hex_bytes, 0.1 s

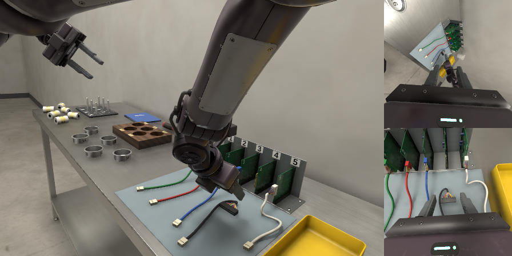R 111 309 508, 50 74 46, 68 -1 -73, 57. L -275 45 669, 81 59 -8, 59 -80 11, 40. Camera 378, 2 29 96, 100 -6 0

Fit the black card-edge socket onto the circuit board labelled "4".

7E67FD8328008008007B3800800800800800800A1D
